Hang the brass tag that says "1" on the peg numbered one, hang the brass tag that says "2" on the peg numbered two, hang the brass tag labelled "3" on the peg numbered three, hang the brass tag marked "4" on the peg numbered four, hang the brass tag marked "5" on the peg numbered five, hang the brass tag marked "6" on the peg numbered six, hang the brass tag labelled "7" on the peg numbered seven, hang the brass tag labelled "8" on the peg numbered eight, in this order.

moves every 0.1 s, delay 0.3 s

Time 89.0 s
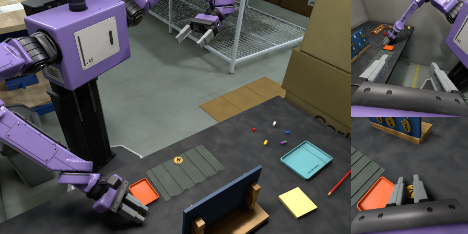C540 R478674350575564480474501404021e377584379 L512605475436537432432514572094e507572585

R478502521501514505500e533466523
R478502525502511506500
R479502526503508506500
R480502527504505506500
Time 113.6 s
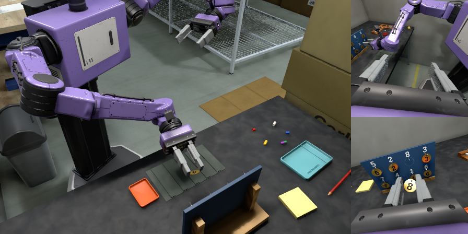C540 R515645364544520413411503455030e419599387 L512605475437537432432514572094e507573585

R506499489491495496500
hold
hold
hold
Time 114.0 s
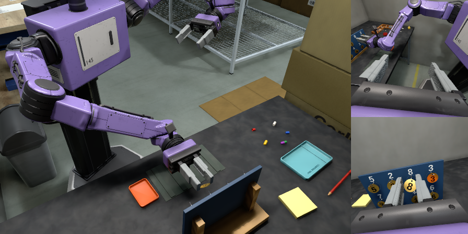C540 R520642352553498415415500447030e418602386 L512605475437537432432514572094e507573585

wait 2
R501500498
R503500496
R504500495
R503501495
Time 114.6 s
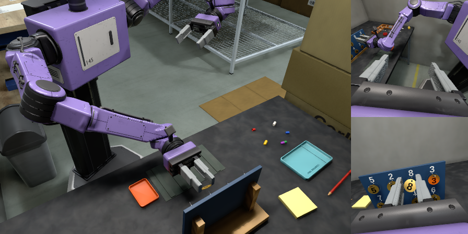C540 R520642352554496416416500446030e419603386 L512605475437537432432514572094e507573585

R502502496
R502502496
R503502496
R503503495
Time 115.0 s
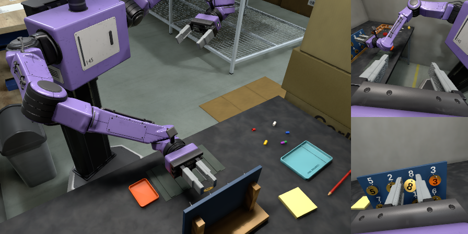C540 R521642350554496416416500446030e419603386 L512605475437537432432514572094e507573585

R503502495
R502502496
R502501498
hold
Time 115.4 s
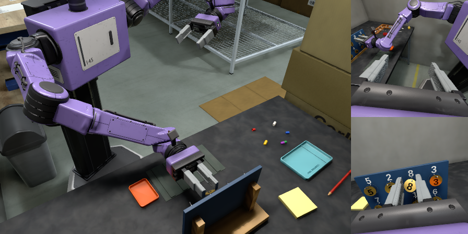C540 R522643348554496416416500446030e420604387 L512605475437537432432514572094e507573585

hold
hold
R500500500500500500510
R500500500500500500509
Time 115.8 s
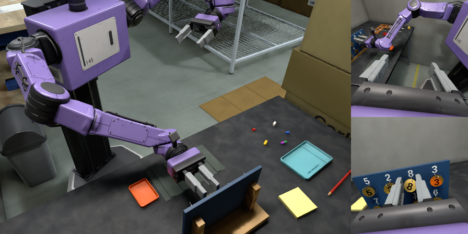C540 R523643348554496416416500446030e420605387 L512605475437537432432514572094e507573585

hold
hold
hold
hold
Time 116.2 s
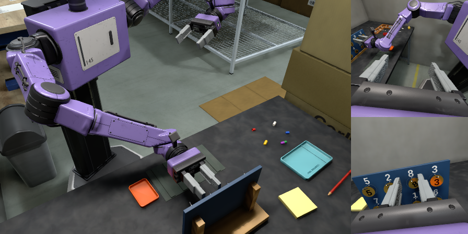C540 R523643348554496416416500446039e420605387 L512605475437537432432514572094e507573585

hold
hold
hold
hold
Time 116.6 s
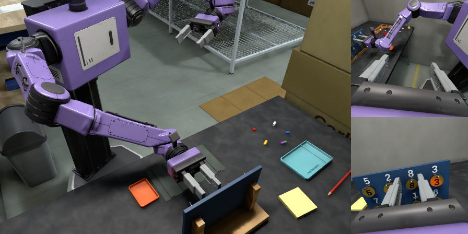C540 R523643348554496416416500446039e420605387 L512605475437537432432514572094e507573585

hold
R495499506502499502500
R491499514506498505500
R483497525510497508500
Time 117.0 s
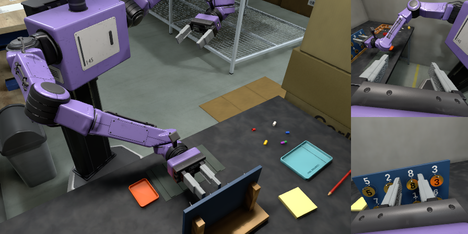C540 R523643348554496416416500446039e420605387 L512605475437537432432514572094e507573585

R478495535514495510540
R474494543517494512540
R472493547518494514537
R474493546518494514500
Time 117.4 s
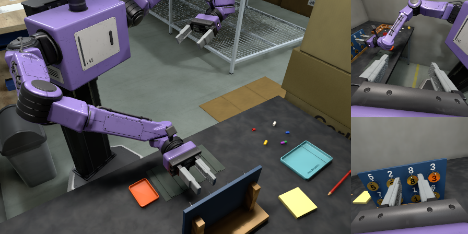C540 R519643353556506417417499444042e417602385 L512605475436537432432514572094e507573585

R476493541517494513500
R482494532513496510500
R487496522509497507500
R493498512505498504500
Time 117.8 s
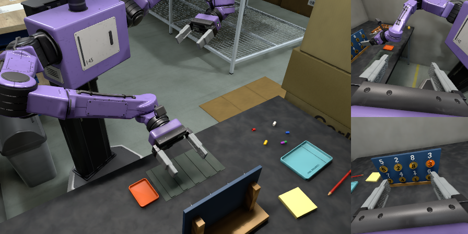C540 R510641369559531426422499438094e406594381 L512605475436537432432514572094e507573585

R497499505503499502500
hold
hold
hold
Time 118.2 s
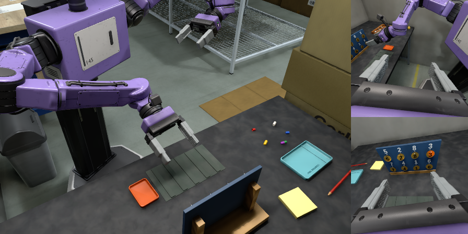C540 R506639376559543432424500435094e401591380 L512605475436537432432514572094e507573585

hold
hold
hold
hold
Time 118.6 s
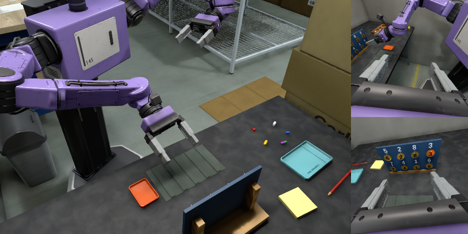C540 R506639376559544432424500435094e401590380 L512605475437537432432514572094e507573585

hold
hold
hold
hold
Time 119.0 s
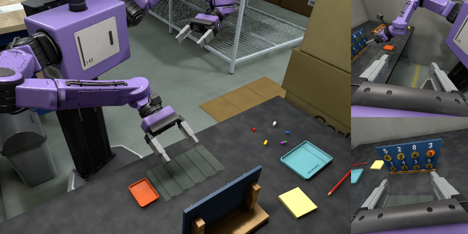C540 R506639376559544432424500435094e401590380 L512605475437537432432514572094e507573585

done
